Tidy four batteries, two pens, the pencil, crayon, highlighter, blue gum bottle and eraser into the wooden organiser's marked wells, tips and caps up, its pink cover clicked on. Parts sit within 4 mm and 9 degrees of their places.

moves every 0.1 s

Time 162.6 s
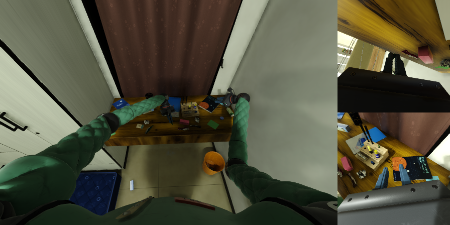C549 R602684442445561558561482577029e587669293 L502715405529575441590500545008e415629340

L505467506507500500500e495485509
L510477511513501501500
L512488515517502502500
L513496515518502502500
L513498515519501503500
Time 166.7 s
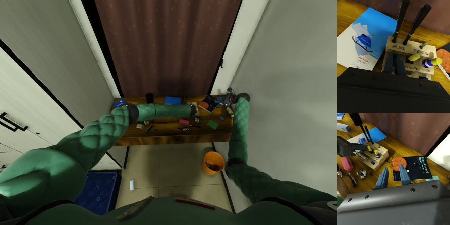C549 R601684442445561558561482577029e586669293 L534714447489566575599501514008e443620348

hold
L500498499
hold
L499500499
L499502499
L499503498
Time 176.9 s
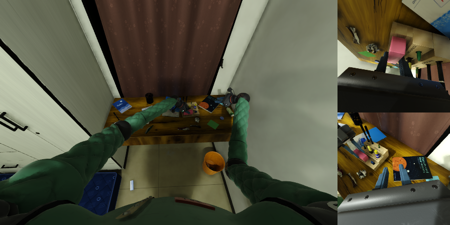C549 R601684443445561558561482577029e586669293 L544715436563577509485500599029e432639334

L499505499
L499507499
L499509499
hold
L499508499500500500500
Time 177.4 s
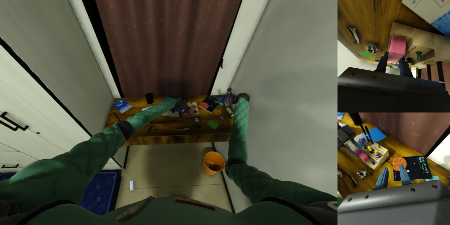C549 R602684444445561558561482577029e587669295 L545716437564577509485500599029e434639336

L499506499
L499503499
L499500499
L499498499
L499497499
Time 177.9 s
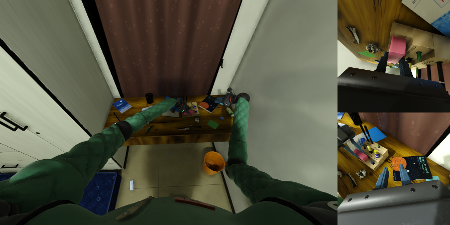C549 R601684443445561558561482577029e586669294 L544715436564577509485500599029e433639334

hold
hold
hold
hold
L499495499
L499494499
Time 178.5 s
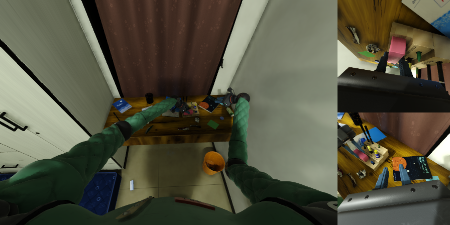C549 R601684442445561558561482577029e586669293 L544715436563577509485501599029e433639334

L499494499
hold
hold
L499497498
L499498498
L498499499
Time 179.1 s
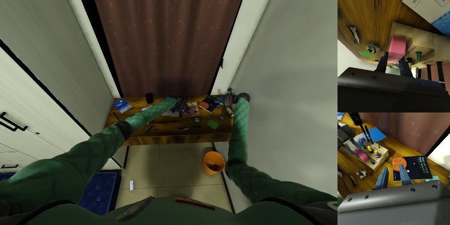C549 R601684442445561558561482577029e586669293 L544715435563577509485501599029e433639334

L498499499500500500510
L499499499500500500509
hold
hold
L498498498
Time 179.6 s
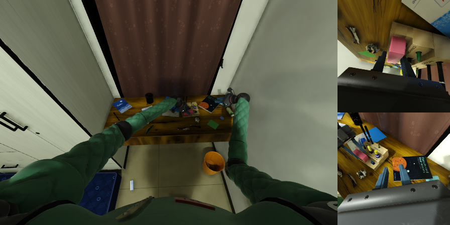C549 R601684443445561558561482577029e586669293 L544715436564577509485500599039e433639334

L495492498
L491485498e497493505
L485476497e487492506
L481468496e480492505
L476461496
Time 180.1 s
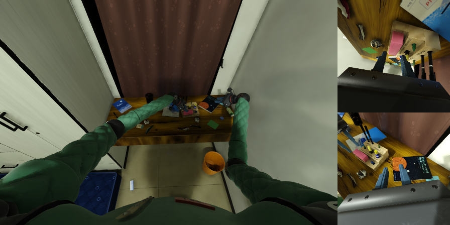C549 R601684442445561558561482577029e586669293 L538704435563577509485500599038e422637335

L474456495
L473454495
L473454495500500500517e473486505
L474457495e476485505
L477462496e481487504
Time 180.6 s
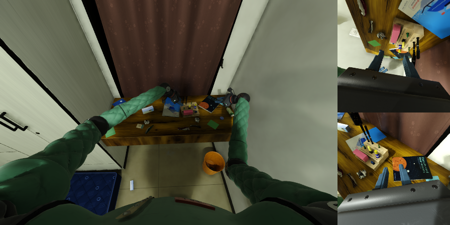C549 R602684443445561558561482577029e587669293 L524681433563577510484500599055e403631335

L484473496499501500500
L489481497
L494490498
L498496499
hold
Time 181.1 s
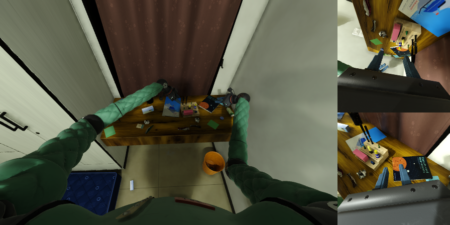C549 R602684443445561558561482577029e587669293 L520675432563577509485501599055e397628336

hold
hold
hold
hold
hold
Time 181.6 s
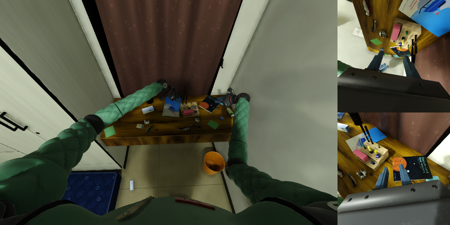C549 R602684443445561558561482577029e587669293 L520675432563577509485501599055e397628336

hold
hold
hold
hold
hold
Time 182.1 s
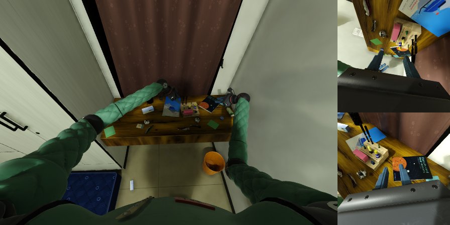C549 R602684443445561558561482577029e587669293 L520675432563577509485501599055e397628336

done
